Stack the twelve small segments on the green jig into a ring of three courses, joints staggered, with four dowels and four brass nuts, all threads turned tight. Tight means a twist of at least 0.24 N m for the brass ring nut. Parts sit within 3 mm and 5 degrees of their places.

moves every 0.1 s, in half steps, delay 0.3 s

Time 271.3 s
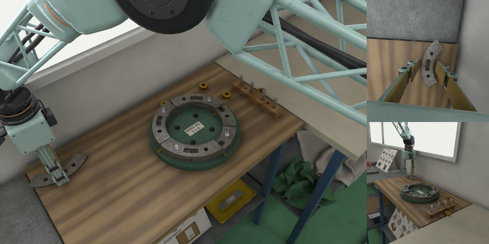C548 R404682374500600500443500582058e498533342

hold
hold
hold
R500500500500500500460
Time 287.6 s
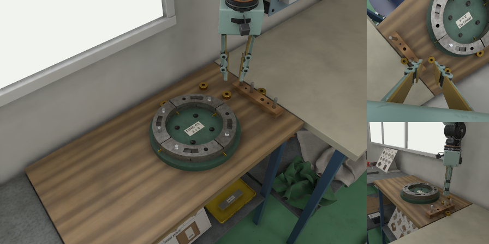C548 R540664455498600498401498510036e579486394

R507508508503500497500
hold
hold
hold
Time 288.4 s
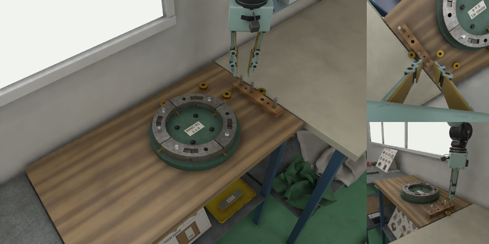C548 R545666460500600500401500510036e580488397

R500514500
R500508500
hold
hold
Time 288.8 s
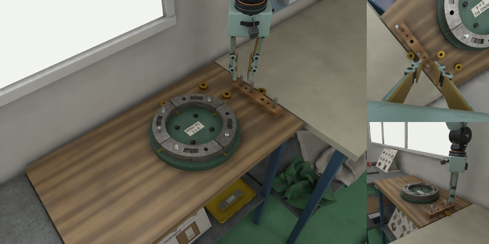C548 R545670459500600500401500510036e579491399

hold
R500500500500500500464
hold
hold
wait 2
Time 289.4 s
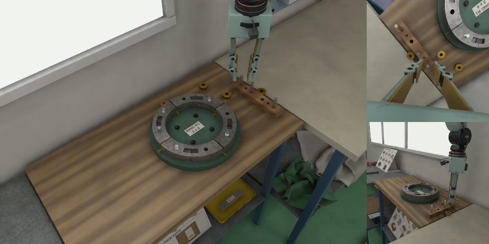C548 R545671459500600500401500510032e579491399

hold
hold
hold
R500486500
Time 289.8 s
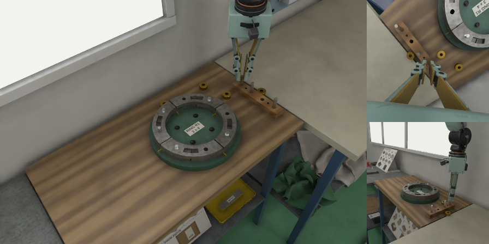C548 R545671459500600500401500510010e579491399

R497470499
R495448491
R489436478
R478446448
R465468421
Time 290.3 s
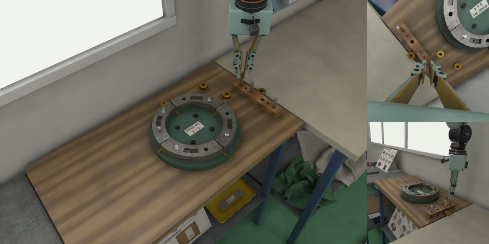C548 R544665459500600500401499510010e581487395

R454488399
R449496388
R447500384
R447502384
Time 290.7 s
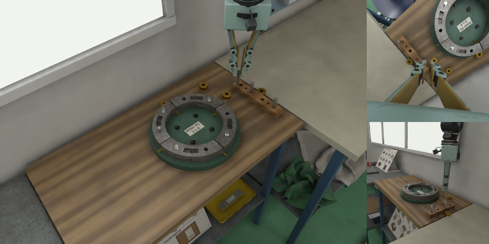C548 R537657443500600501401500510010e578478383

R447498382
R447500383
R447500384
R449500388
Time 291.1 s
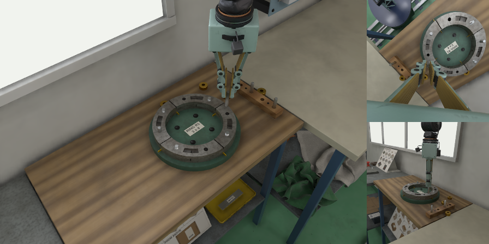C548 R525656418500600502401500510010e569473369

R454500399
R461502416
R473504439
R483504459
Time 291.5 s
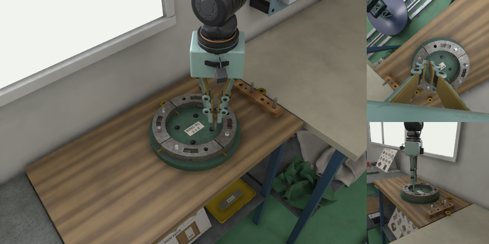C548 R515656394501600502401500510010e562470355

R492508480
R495508491
hold
hold
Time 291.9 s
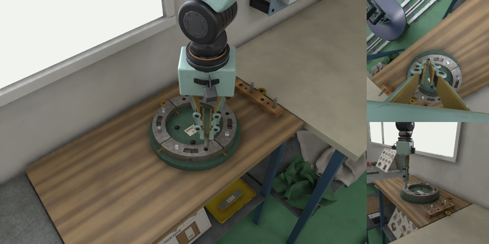C548 R510657384500600501401500510010e558470350

hold
R501508502
R501514502
R498520501
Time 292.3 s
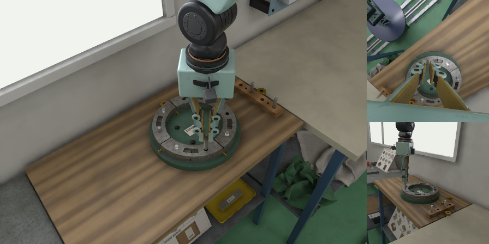C548 R510658384500600500401500510010e558471351

R500524500
R500528500
R500530500
R500532500
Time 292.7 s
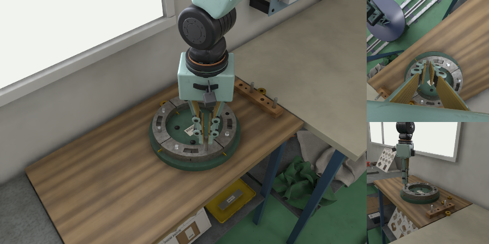C548 R510662384500600500401500510010e555473353

R500530500
R500522500
R500512500
R500506500
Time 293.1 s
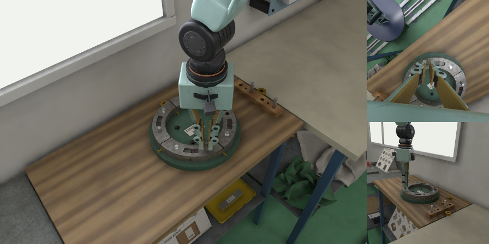C548 R510669384500600500401500510010e551477356

hold
hold
R500502500500500500526
hold
hold
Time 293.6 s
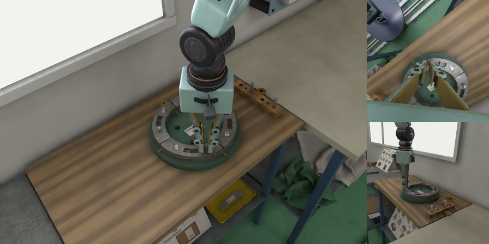C548 R510670384500600500401500510010e550478356

hold
hold
hold
R500492500
